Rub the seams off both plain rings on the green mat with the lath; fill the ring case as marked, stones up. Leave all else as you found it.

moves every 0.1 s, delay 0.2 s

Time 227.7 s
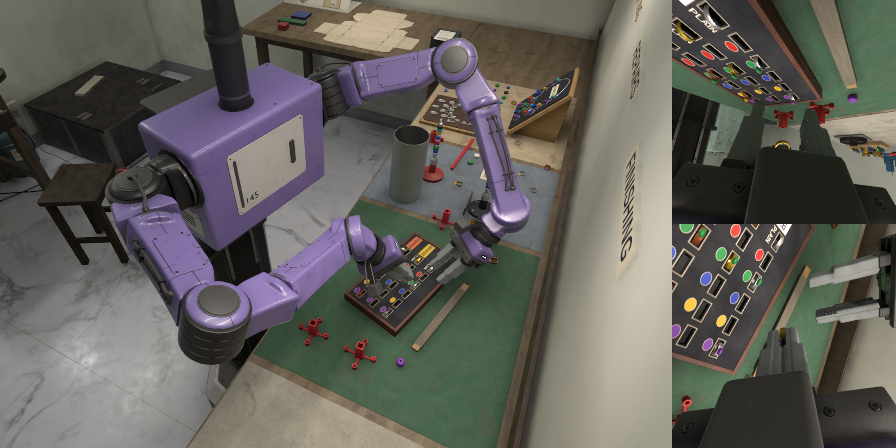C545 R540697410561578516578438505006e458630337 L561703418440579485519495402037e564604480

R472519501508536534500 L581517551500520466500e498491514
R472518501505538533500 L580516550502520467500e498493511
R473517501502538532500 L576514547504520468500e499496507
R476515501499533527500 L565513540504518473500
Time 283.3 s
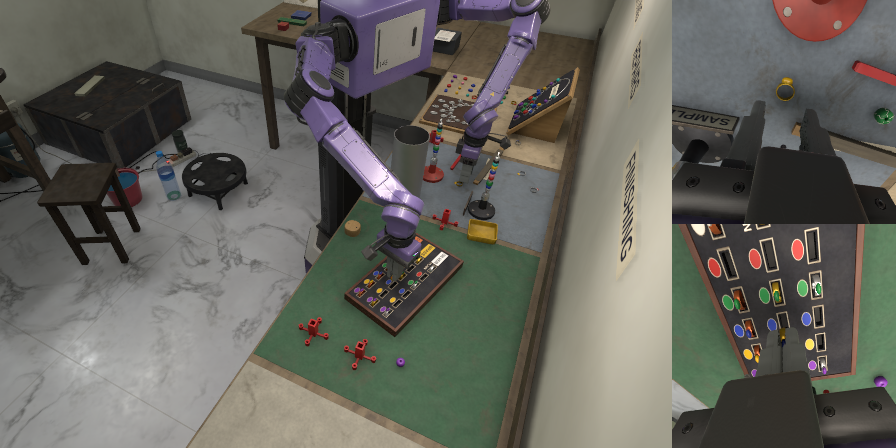C545 R535713424501600500573500431006e485621480 L602720528500600501542499591037e636610581

hold
hold
R500501500 L500500501499500500492
R500502500500499501500 L499501501499499500500
R500506500 L499503501
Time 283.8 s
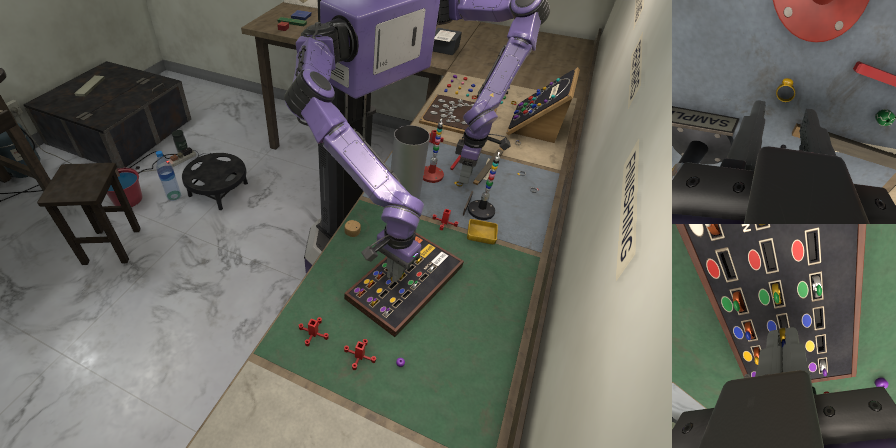C545 R535714424501600500573499431006e485622480 L602720528500600500541500591037e636610581

R500510501 L498507501500498500500
R500515500 L499513501
R500517500 L499517501
R500516500 L500518500
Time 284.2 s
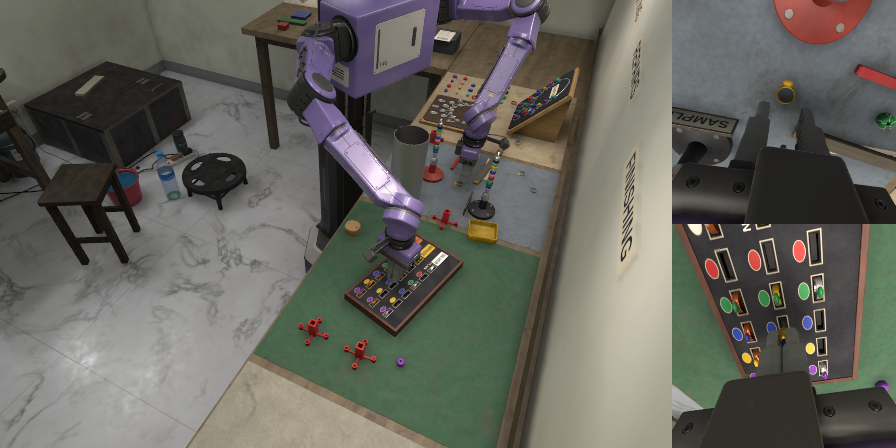C545 R535716424500600500573500432006e486622480 L601721528500600500540500591029e636610580

R501512500 L500516500
R500508501 L500511500
hold
hold
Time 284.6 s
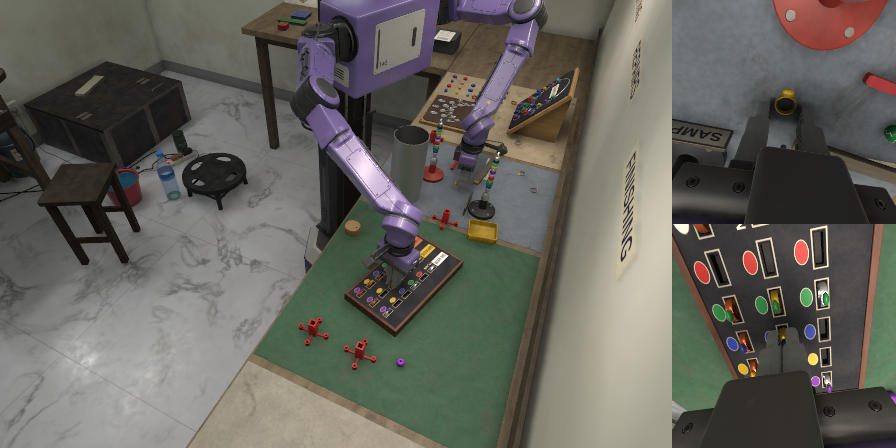C545 R535721424500600500573500432006e488625480 L601727528500600500540500592029e635614579

hold
hold
L500500500500500500470
hold
R500501500
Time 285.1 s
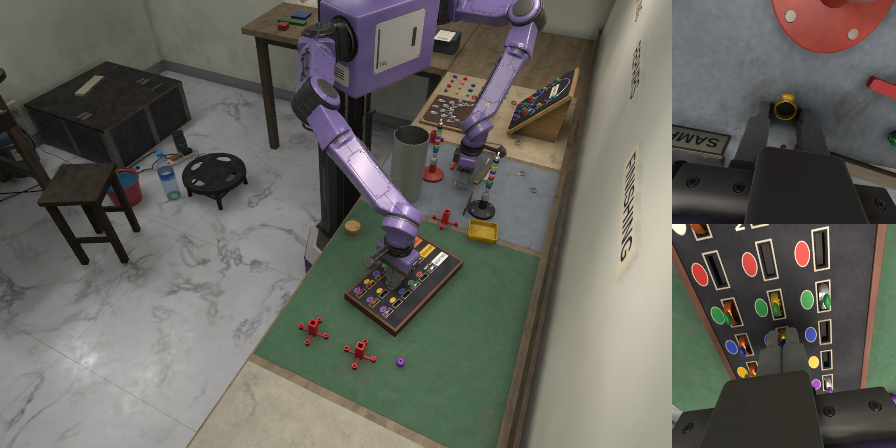C545 R536722424500600500573500432006e488626480 L601728528500600500540500592029e635615578

hold
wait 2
R500501500500500500515 L500497500
R500500500 L500493500
R500495500 L500482500e505491507
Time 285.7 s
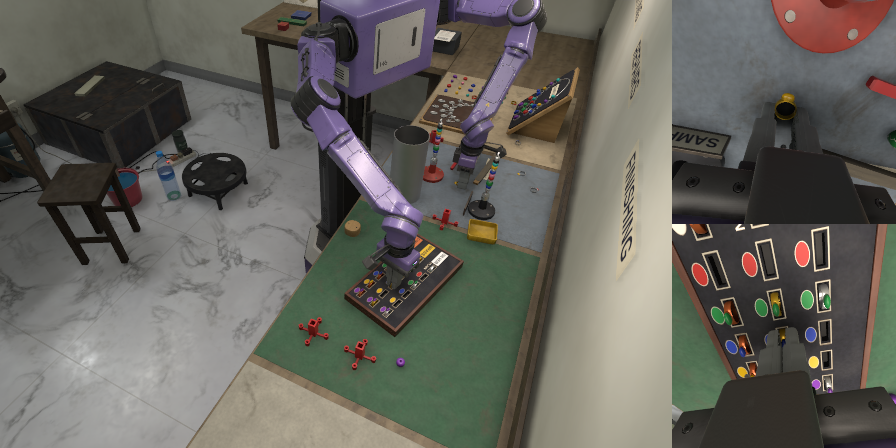C545 R536722424500600500573500432006e488626480 L601728528500600500540500592019e635615578

R500488500 L499472500
R500477502 L497463498499498502500
R501469505501498499500 L495460496498495503500
R505465516503491496500 L488462490495489507500
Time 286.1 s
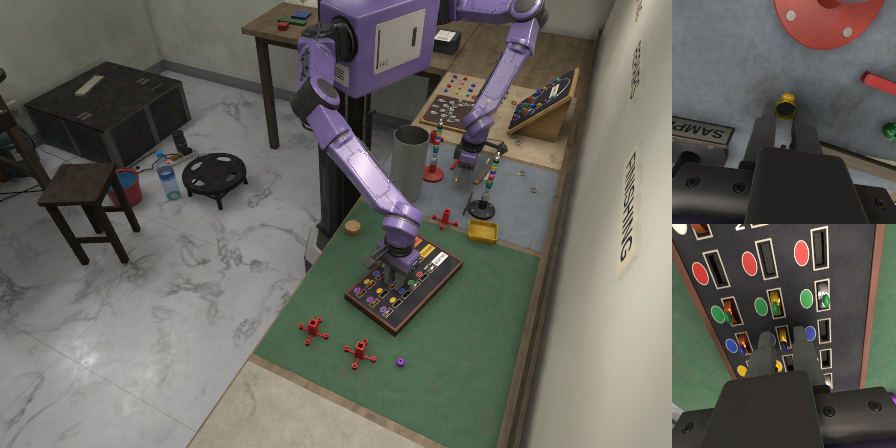C545 R536721424500600500573500432021e488625480 L601724528500600500540500592019e636612580

R510465529505484493500 L482466485493483510500
R517464547507473487500e460488506 L475470479492477514500
R523463562509465482500 L471470476492474518500
R527460573508459477500 L469470474492472520500e507499509
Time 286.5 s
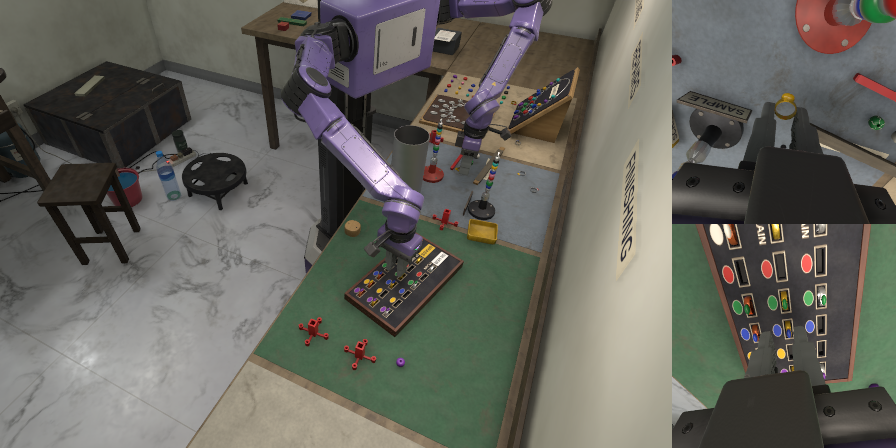C545 R537710428503600502578499438021e482619480 L598711526494600495530507595019e637604584

R529458579507456474500 L469470473492472522500
R530457582505455472500 L469470474494472523500
R530456582503456470500 L470470474495473524500
R529456582501458467500 L469469473496474525500
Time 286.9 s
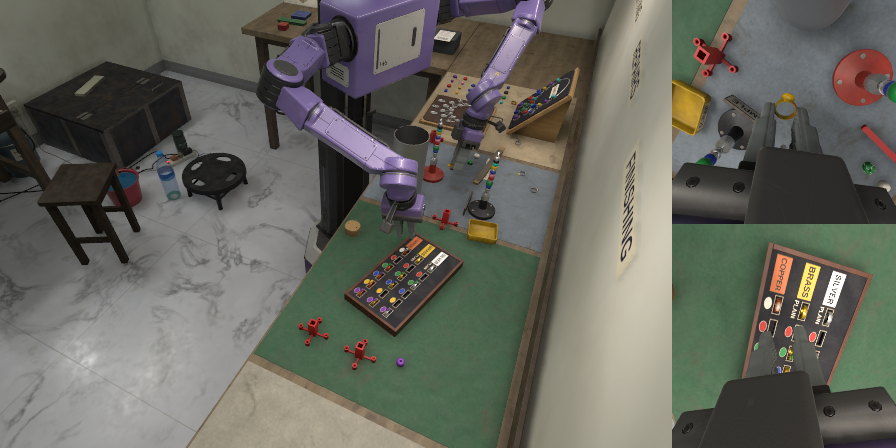C545 R545698450522596516595482475021e467617484 L588701517477596481496518598019e639603587

R528456580499460466500 L470469473497475525500
R526459574497464467500 L470469474499476526500
R523465565496470470500 L472470476500478525500
R519477549497479477500 L477475480500482522500
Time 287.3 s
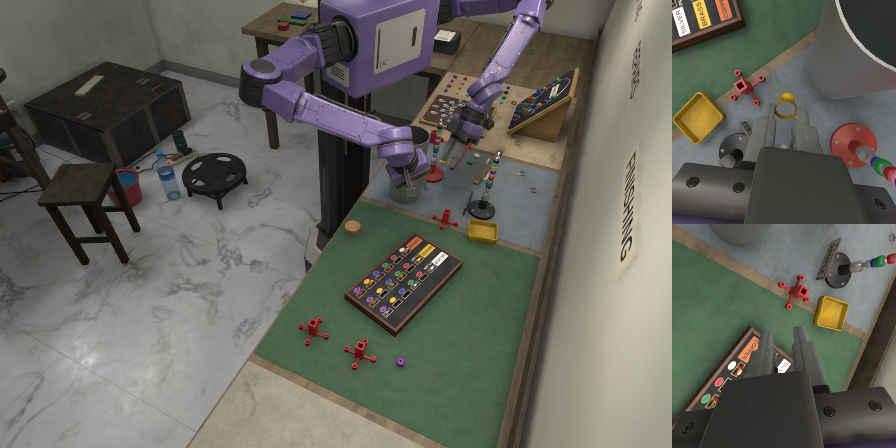C545 R555683476542584533584450520021e456619488 L578691509460585467462517591019e640603588

R516490535498487485500 L482481485500487517500
R514502522499493492500 L489488490500492511500
R513509515500497496500 L494494495500496506500
R510511510 L498498498
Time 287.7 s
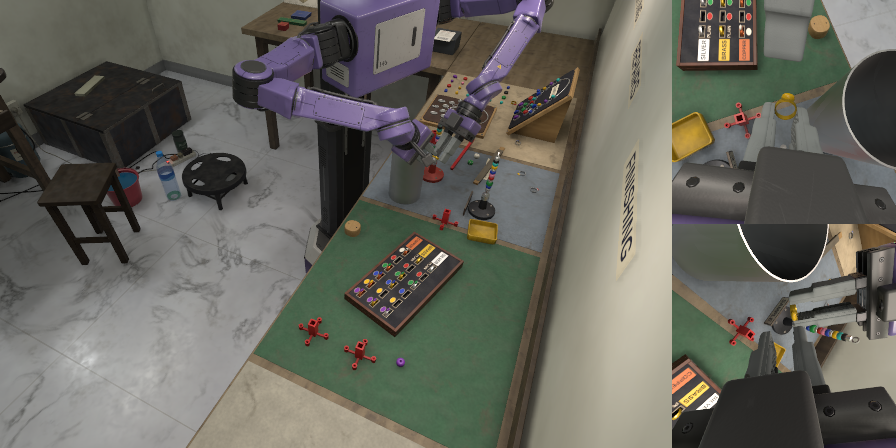C545 R562674494554573543558431543021e452620490 L569683502448574457440504580019e640605587

R507509507
hold
hold
hold
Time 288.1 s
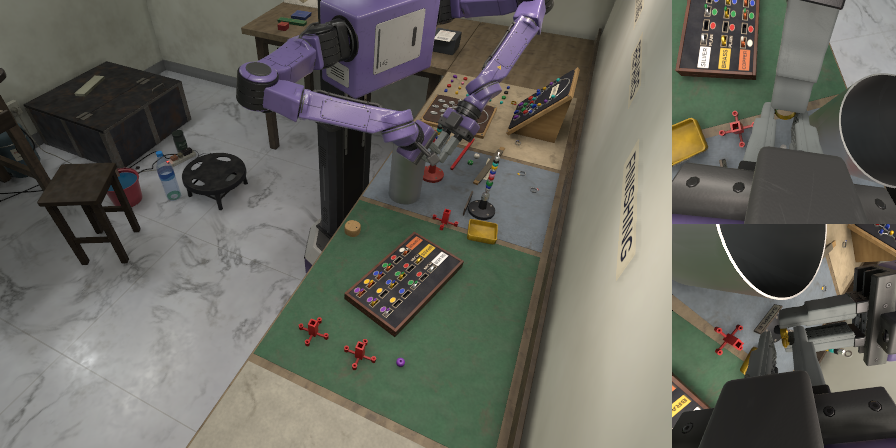C545 R566677499555571544555429545021e455620489 L568681500445571455437500578019e640605587

R500500500500500500480
hold
hold
hold
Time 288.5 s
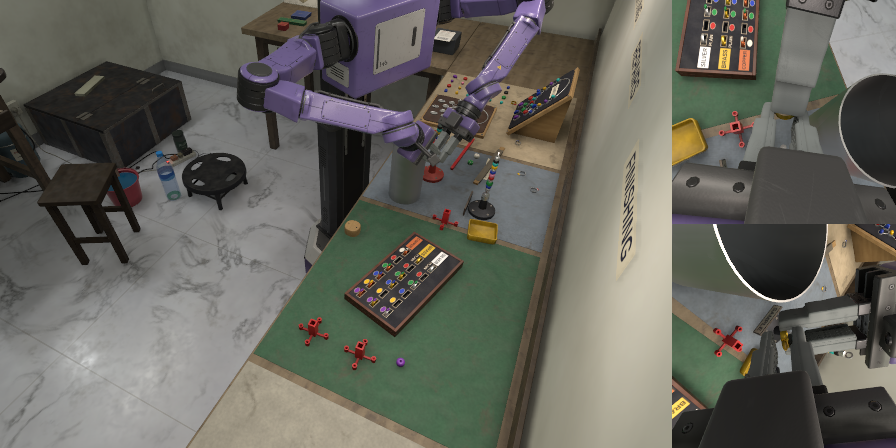C545 R566678499555571544555429545005e455620488 L568681500445571455437500578019e640605587

hold
hold
L500500500500500500518
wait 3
R498498499 L502500503
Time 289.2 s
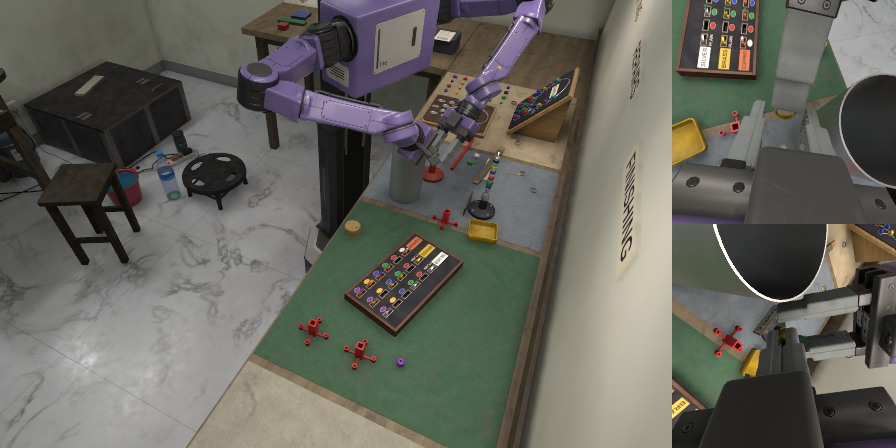C545 R566678499555571544555429545006e455620488 L568681500445571455437500578037e640605587

R495494496 L507500506
R492492491500501501500 L513501510500500499500
R489493486501503504500 L520503511501501498500e511505514
R486501475502508509500 L530508512502502494500e512506516
R482512462503514516500 L544516512504504490500
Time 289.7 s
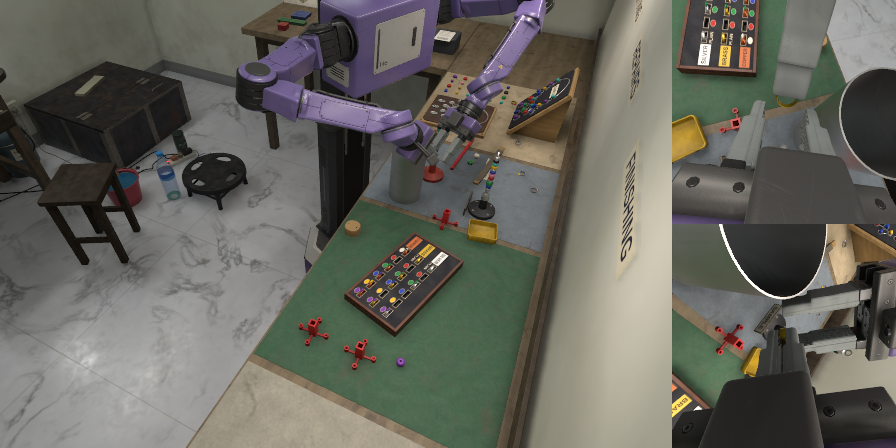C545 R565677498555571544555429545006e454620489 L570681502446571455437500578037e642605589

R478521446504521522500 L558523513506506485500
R473528435504526527500e511498494 L570529515508508481500
R470532428503531529500 L577531516510509480500
R468534425502534530500 L581532518510509479500
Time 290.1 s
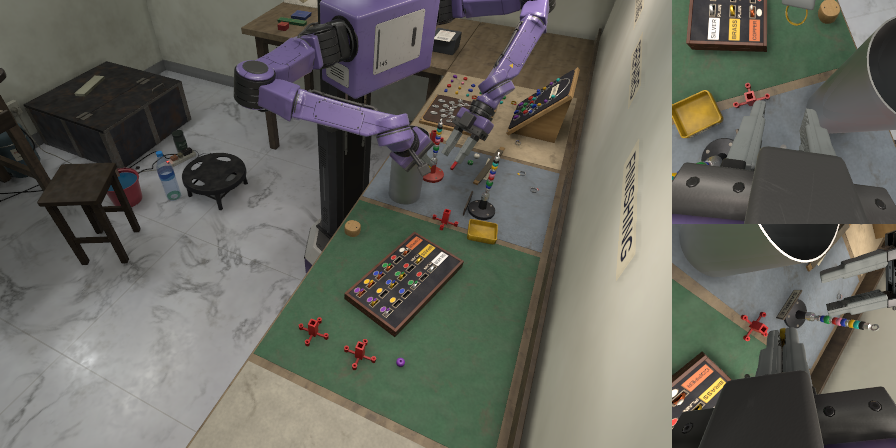C545 R559679487550577539570437534006e453620489 L582685506451577460440504580037e646608594

R468533423500535529500 L582532518511510479500
R467533423498536528500 L583532518511510479500e502507501
R467532422496537526500 L583531518512511479500e501510498
R467533422494539525500 L584532519512511480500
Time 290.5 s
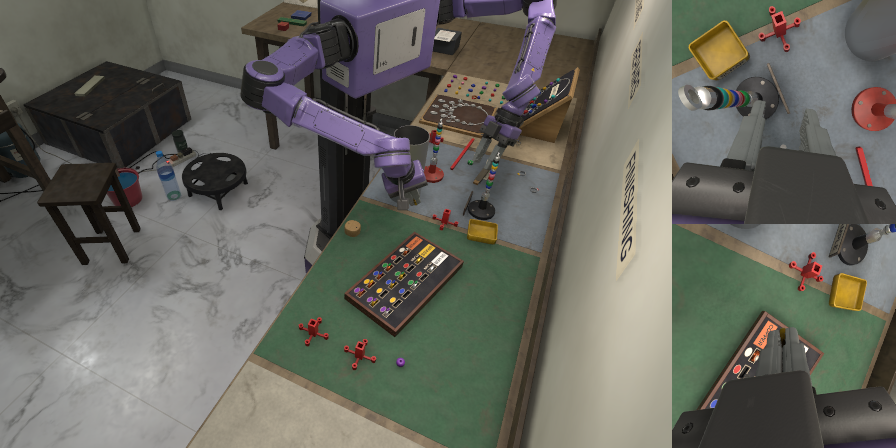C545 R549690462534590528593464501006e459618486 L608696511467591473450508586037e648609598

R468531424492539523500 L580530518513511481500
R469530427491537521500 L575527517512510482500
R473526436491532517500 L561524513510508485500
R479521450491525512500 L544521509507506489500
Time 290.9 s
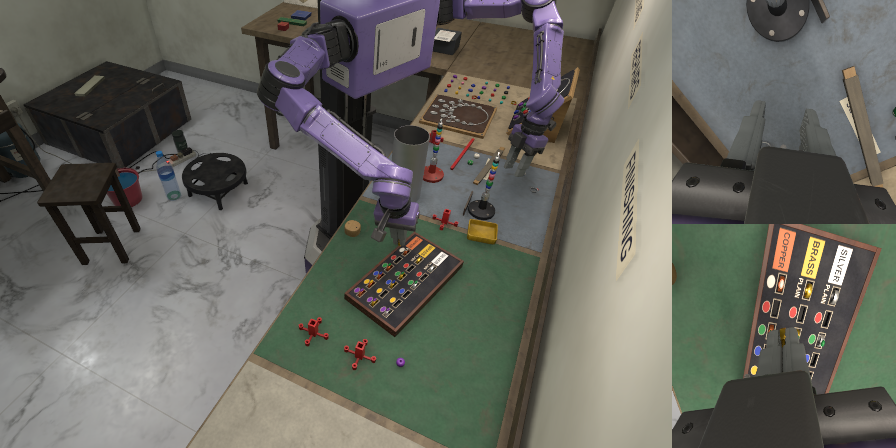C545 R538700437515598513592491461006e471617482 L636706517486598489463505593037e648612597

R486518467493517508500 L527520506505504493500
R492519482 L513521503
R497518492498504502500 L505520501
R499515497 L501517500
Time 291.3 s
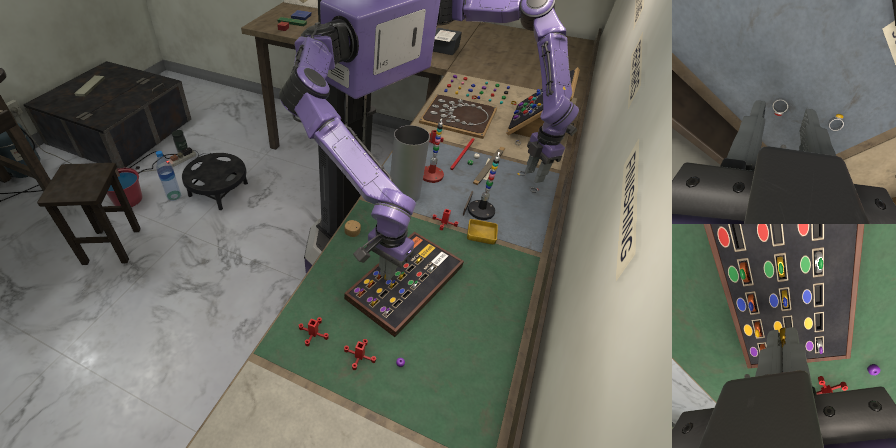C545 R530708419501600502576500435006e483620480 L652714520499600499471501596037e647616593

R500510500 L501511500
Le501506500
R500502501e498503500 L500501500
hold
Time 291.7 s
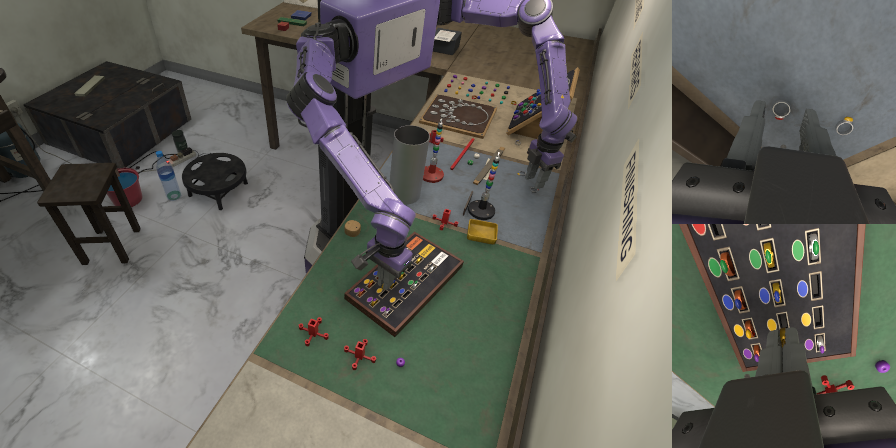C545 R529713417500600500573500432006e486623480 L654720521500600500472500596037e646620591

R500500500
hold
hold
R500501500 L500500500500500500492
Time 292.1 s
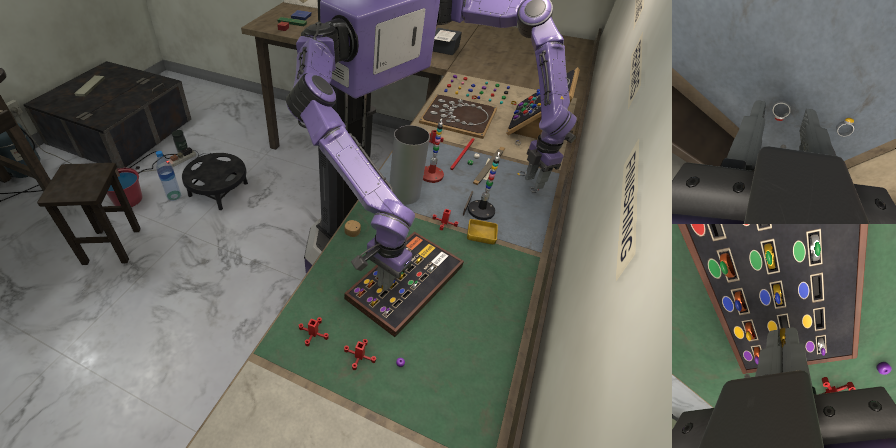C545 R529714417500600500573500432006e486624480 L654720521501600500472500596037e646621591

R500502500500501500500 L499500500500501500500
R500506500 L499503499500502501500
R500511500 L498507499500503501500
R500515500 L499513499
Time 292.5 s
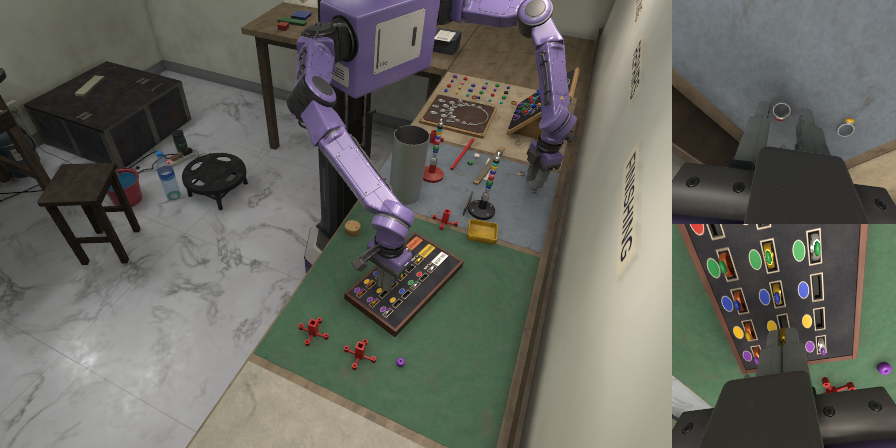C545 R529714417500600500573500432006e486624480 L654720521501600500472500596029e646621591

R500517500 L499517499
R500515500 L500518500
R500513500 L500516500
L500511501
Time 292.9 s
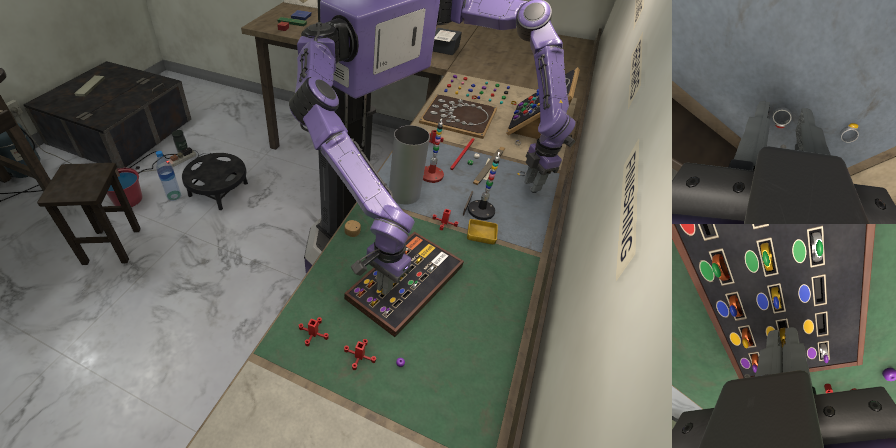C545 R529718417500600500573500431006e487627480 L653724520500600500475500597029e646623590

R500504500
L500502500
hold
hold
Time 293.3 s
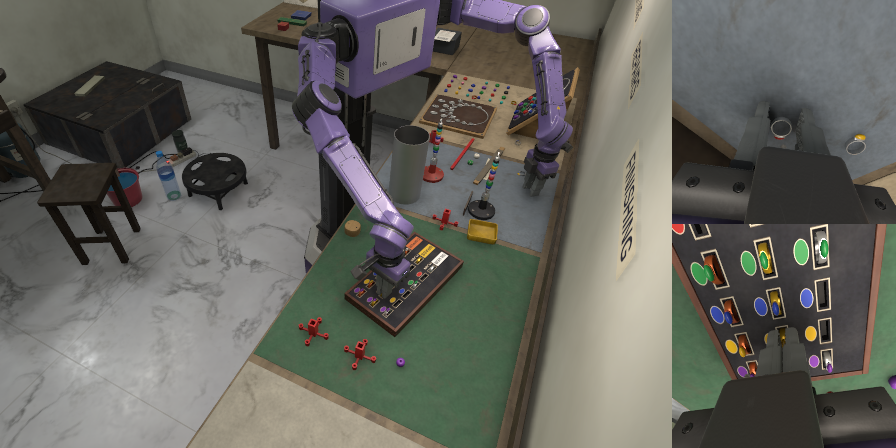C545 R529722417500600500573500431006e489628480 L653728520500600500475500597029e645626589

L500500500500500500470
hold
hold
hold
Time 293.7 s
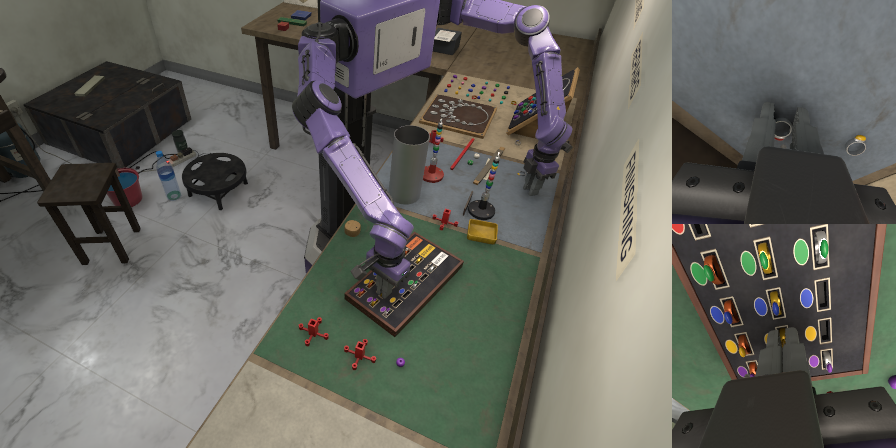C545 R529722417500600500573500431006e489628480 L653728520500600500475500597020e645626589

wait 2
R500501500500500500515 L500497499
R500500500 L500493499
R500496500 L500482500
R500488501 L500472500
R500477502 L497464501500496501500e505478510
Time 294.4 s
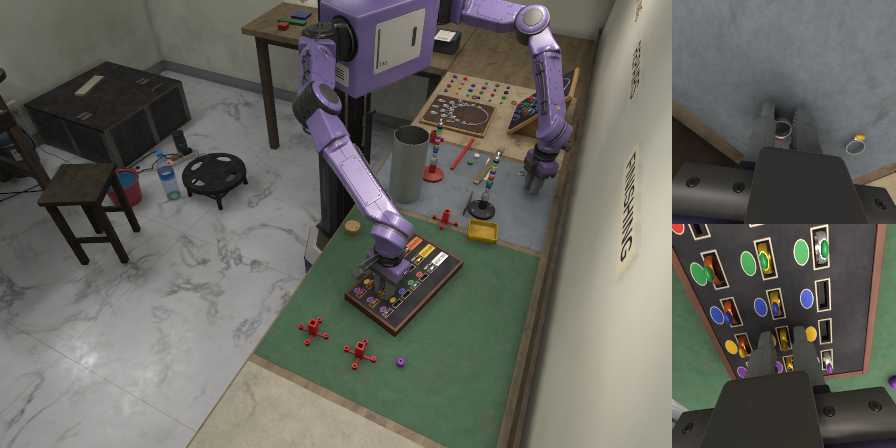C545 R529722417500600500573500431021e489629480 L653728520500600500475500597019e645626589

R501469505500499499500 L494462501500491503500e505479511
R507468514500497498500 L486466501501480507500
R515470525500494496500 L478472500501470511500
R524473542500491494500 L471478500503460515500
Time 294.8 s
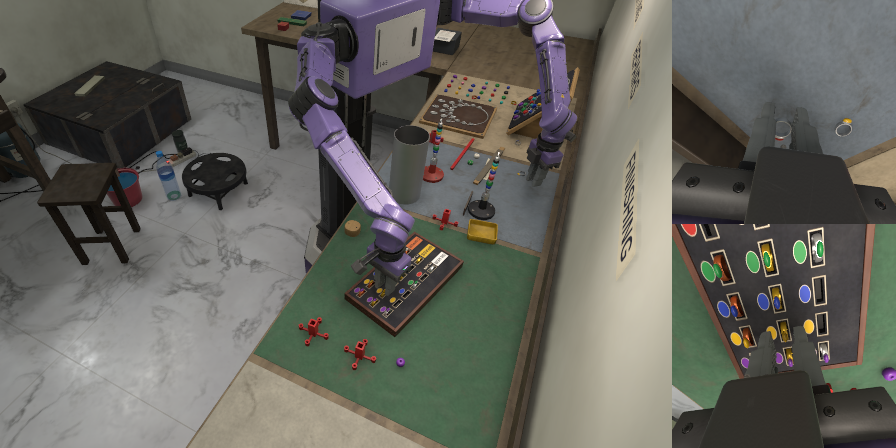C545 R529716417500600500573500432021e486625480 L653717520499600500471500596019e647619592

R531474555500488492500e468480506 L467481501505454517500
R537474566500485491500e467484508 L465481501508451519500
R540473570500484490500 L464481501511450519500
R542473572499484489500 L463481501514450520500
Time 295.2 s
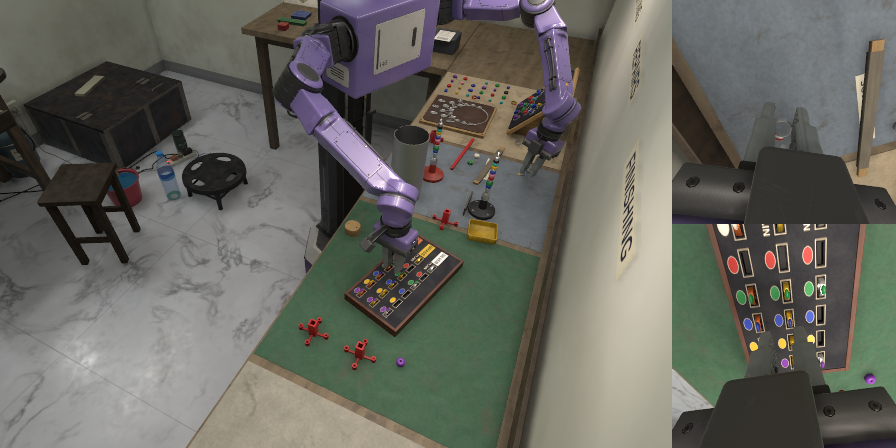C545 R536707429506600500578495438021e477616481 L644709520485599499436491576019e647613594

R542473573499484489500 L463481500516451520500e500493503
R542473573499484489500 L464481500519452520500e500495502
R541473573498484489500 L464481500521453520500
R541472573498484489500 L464480501524454520500
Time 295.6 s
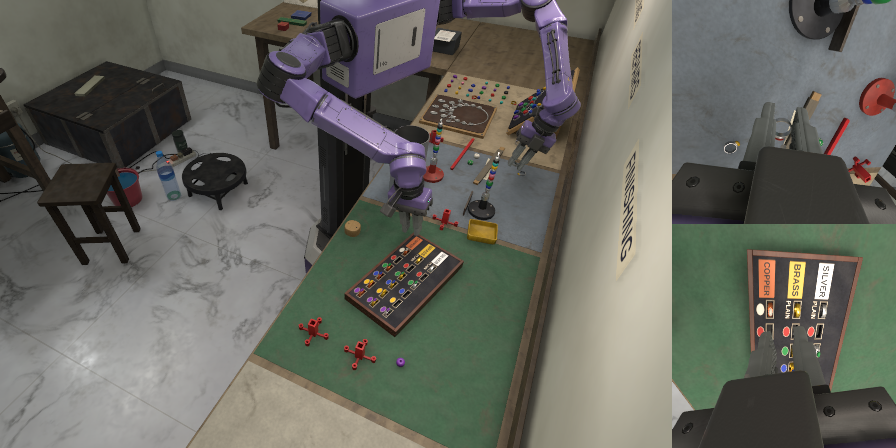C545 R549698452517598500587485454021e469612484 L632703521464593498410466527019e647610595

R541472573497484489500e507489501 L464480501526455521500
R541472573497484489500e513490499 L464479501529457521500
R541473573496484489500e520486499 L464479500531459521500
R541473573495484489500e527483499 L465479500533461521500
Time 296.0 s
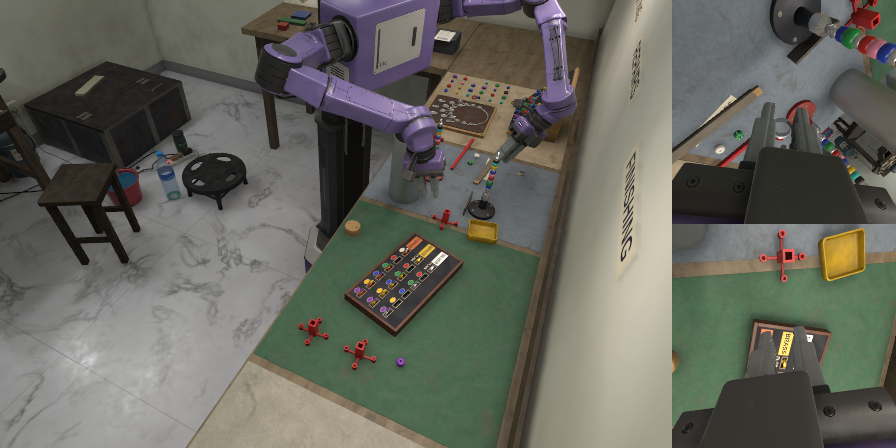C545 R563688476529596501591472471021e469608485 L620696521445584496421447468019e646607595

R541473572495485489500e533481500 L465480500534463521500
R539474570495485490500e537481501 L465479501536465521500
R537475566495486490500e539481503 L466479501537467521500
R531482554496489492500e535485503 L469481501536472519500
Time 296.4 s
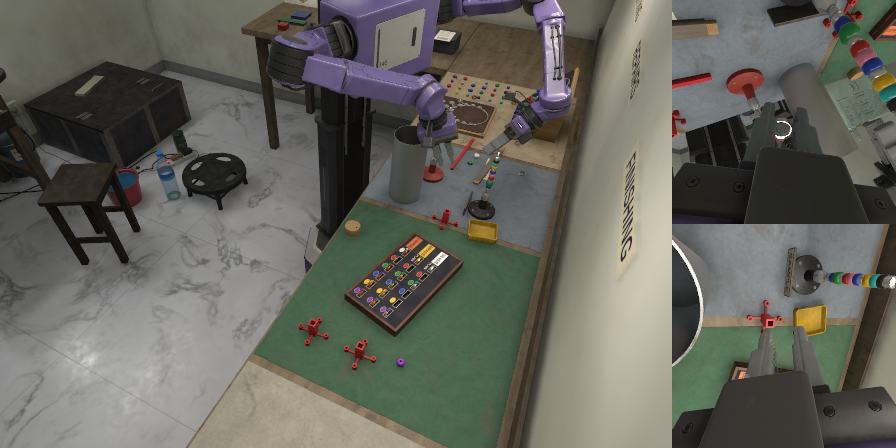C545 R577680499540592502591460489021e477602484 L608690521429570496460454421019e645606594

R525490540497492493500 L474484500531477517500
R519501524 L482489500523484512500
R515510512 L489493500514491507500
R512513505500499499500 L494496500507496504500
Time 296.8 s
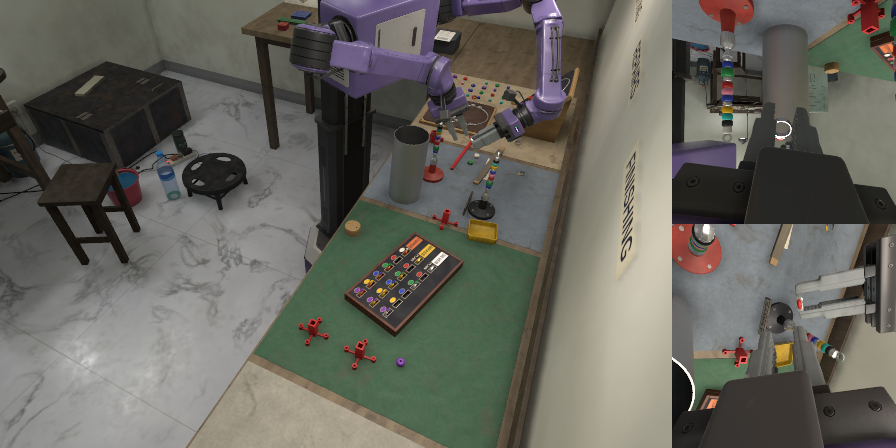C545 R588673518548588503587452504021e489597485 L598683521417555494498487401019e644605593

R509513501
R505509500
R502505500
hold
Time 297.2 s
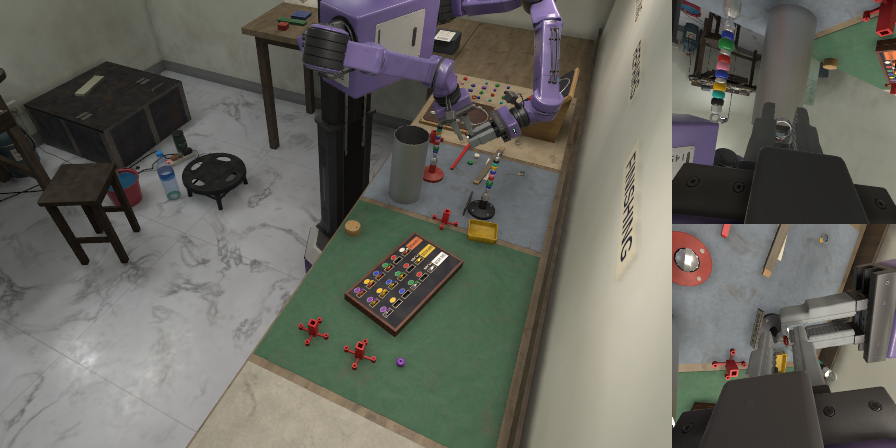C545 R592676521550587503587450506021e495597485 L595681521414550494507500400019e644605593

R500501500500500500480
hold
hold
hold
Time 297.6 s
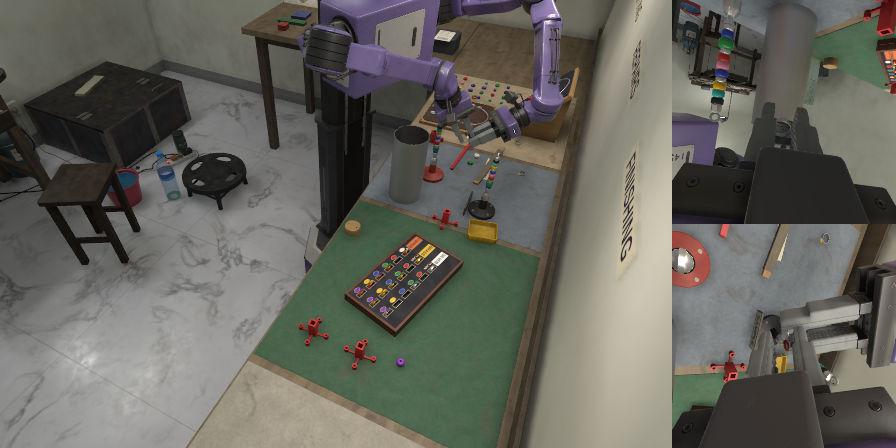C545 R593678521550587503586450506012e496598485 L595681521413550494507500400019e644605593

hold
hold
L501500500500500500518
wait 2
R500499500
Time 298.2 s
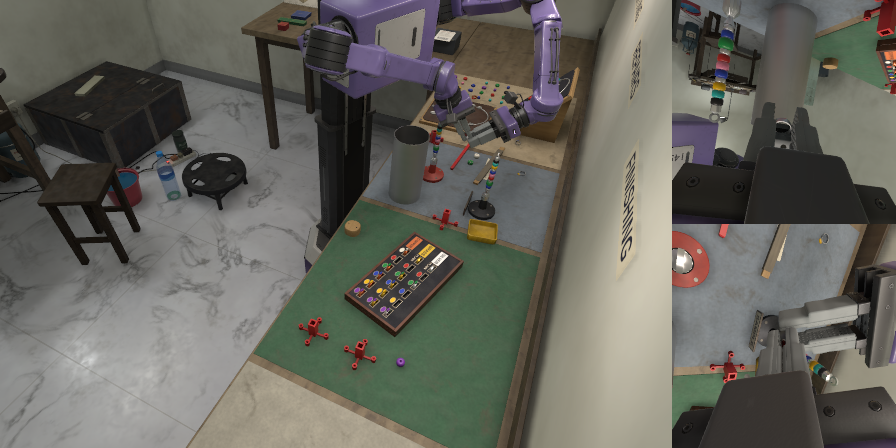C545 R593678521550586503586450506006e496598485 L595681521414550494507500400031e644605593

R498496500 L503500501
R495492500 L508500501
R493490497 L514501503499501498500
R491491492501502501500 L519503507496502496500
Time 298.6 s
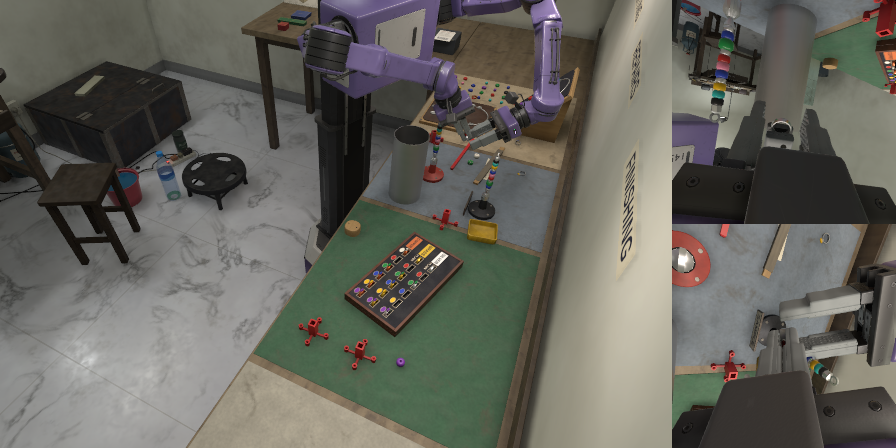C545 R593677521550587503586450506006e496598485 L595681521413550494507500400037e644605593

R487498480502505504500 L524507515491506492500
R483508464504508507500e479509496 L531514526484512487500
R479518448506512509500e476515494 L538520537477518481500
R476524436506515511500e476518494 L544524545473524476500
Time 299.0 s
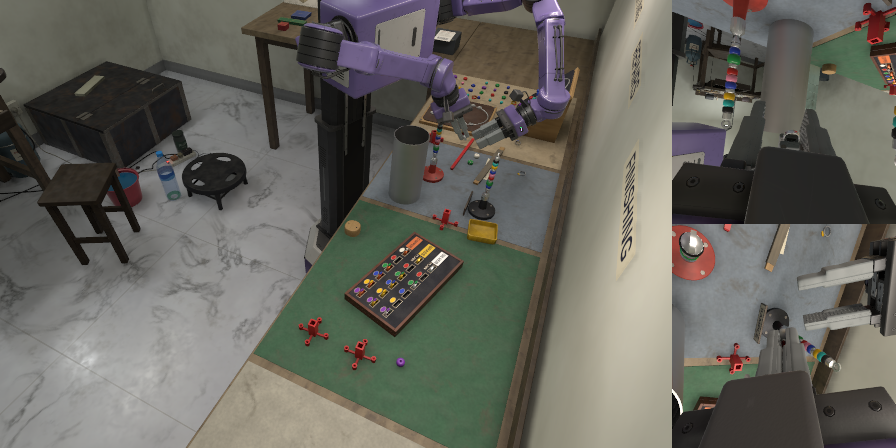C545 R589675517548588503588452502006e491597485 L602683524416554494503493400037e645604595

R473528429506517512500e479518495 L549527549472529474500
R472529426506518513500 L551528552473532473500e510489543
R471530425506518513500 L553528553474535472500e509491544
R471529424505519513500 L553527553477537472500e507492544
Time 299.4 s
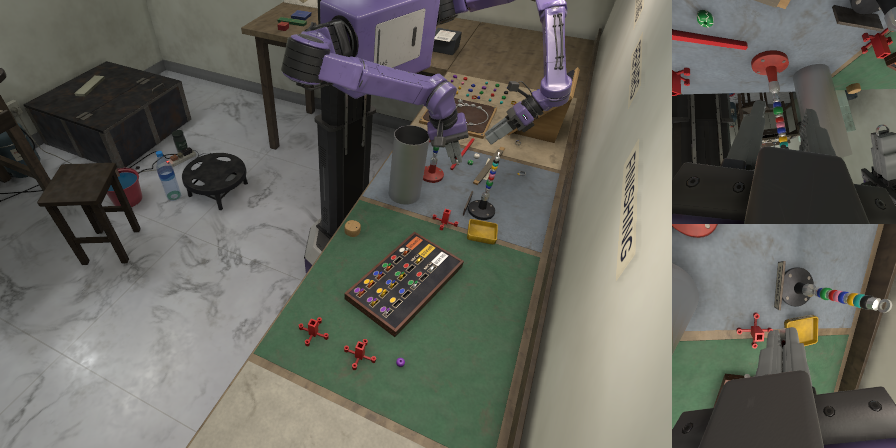C545 R581683496538593502592463484006e484602483 L617691539432573495471467410037e649600606

R471529424504519513500 L553527553480539472500
R471529424503519513500 L553526553483541473500
R471529424502519513500 L554526553486542473500
R471528424501519513500e521516496 L554526554489543473500e500499539
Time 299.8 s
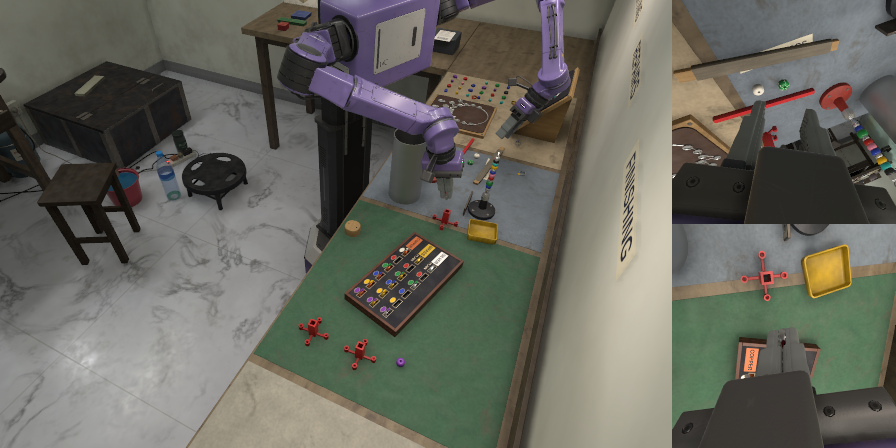C545 R572693471524597502590479462006e481607482 L634700556456590497428462442037e652597620

R472527426500519513500e525519496 L552525551492542474500e500503536
R473526429500519512500 L549522548495540476500
R477523438499516510500 L540520539498533480500
R483519452499513508500 L529518528500524485500
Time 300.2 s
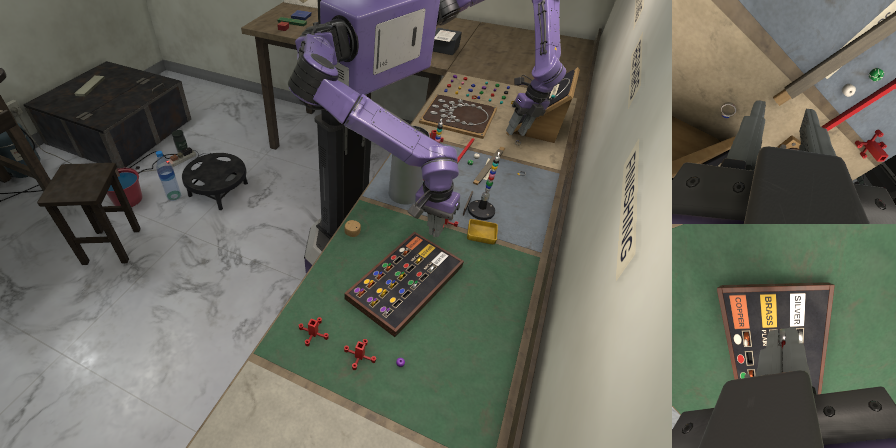C545 R562702446509600501582493443006e487612481 L652708573483599499402483488037e652597634

R489517468499508505500 L518519517500515491500
R495518482499505503500 L509521509
R498518492 L504521505
R500515498 L501516502
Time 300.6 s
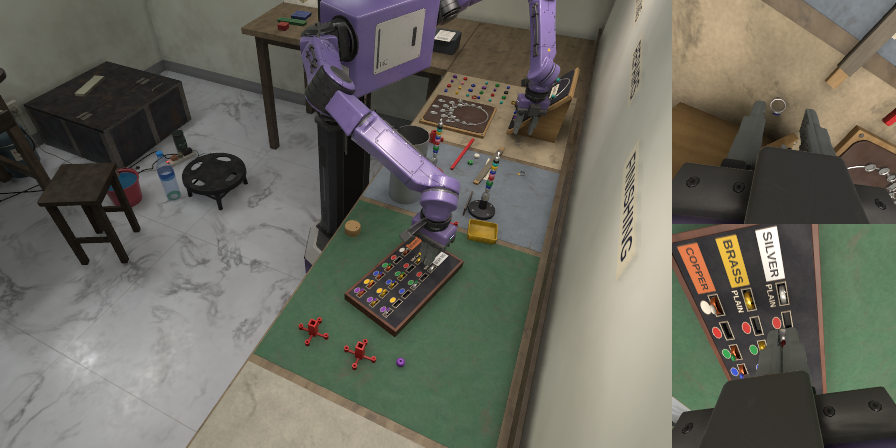C545 R556709431501600501573500432006e496619480 L661715582499600500401499515037e652598639

R500510500 L501510500500500499500
hold
hold
hold
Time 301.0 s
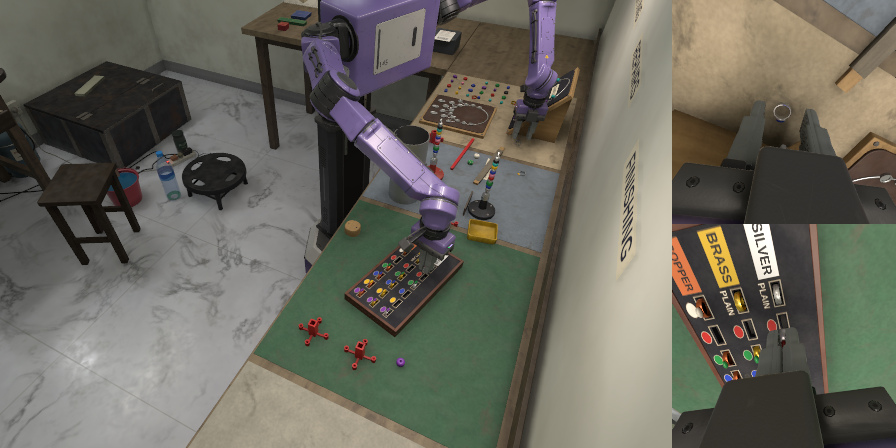C545 R556714430500600500572500431006e499622480 L662720583500600500401500516037e653601637

hold
R501500500500499500500 L500500500500500500503
R501502500 L499501500
R501506500 L499504501
R500511501 L499507501501500500500e502506498
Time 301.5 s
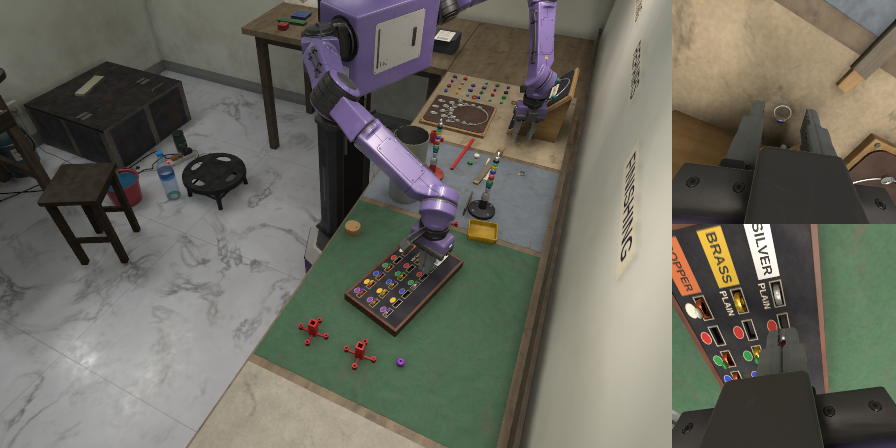C545 R556714430500600500573500431006e499622480 L662720583500600500401500516040e653601636

R500515501 L500513501
R500517500 L500517500
R500515500 L500518500
R500513500 L500516500
